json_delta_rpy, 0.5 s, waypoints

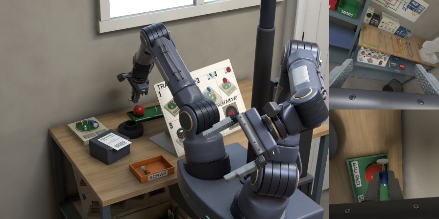R 25 -791 93, 1 -36 -93, 0 -93 36, 13. L 346 332 520, 84 -29 -45, -10 -91 40, 110. Base. Camera 942 1181 1172, -42 -78 -46, -88 48 0

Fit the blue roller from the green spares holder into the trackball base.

{"right": {"position": {"x": 188.4, "y": -5.4, "z": -4.9}, "rotation": {"roll": 4.8, "pitch": -9.5, "yaw": 3.7}, "grip": 0.00}, "left": {"position": {"x": 0.6, "y": -0.2, "z": -0.1}, "rotation": {"roll": -0.1, "pitch": 0.0, "yaw": 0.0}}}
